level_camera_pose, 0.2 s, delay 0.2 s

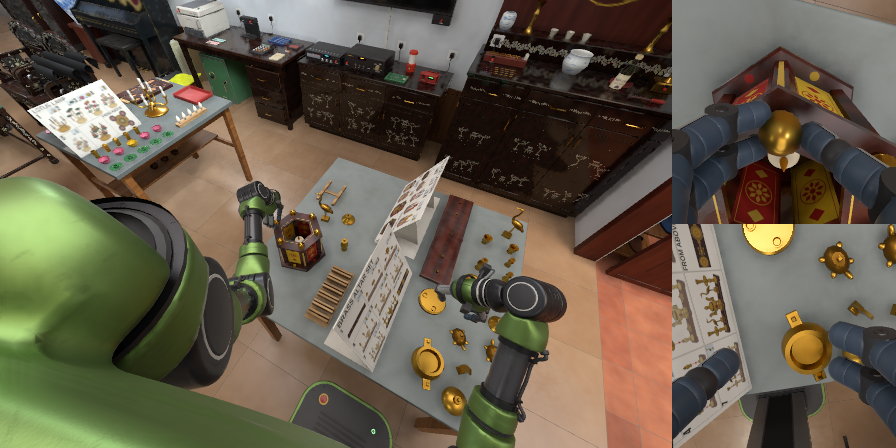R 315 674 245, 10 99 14, 84 0 -55, 53, tips 0 -36 145, 12 35 146, -12 34 146. L -239 829 642, 0 100 0, 36 0 93, 16, tips 0 17 145, 12 -16 147, -12 -16 147. Base. Head 28 53. Camera 1820, 0 80 60, 100 0 0
R579668311510599514584500445053t500500500i500500500m500500500 L440707411500600500536500593016t500500500i500500500m500500500 B500500500 E500500

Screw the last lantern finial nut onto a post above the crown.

R579668311510599514584499445053 L440709410500600500536499593002t500491497i500508497m500508497
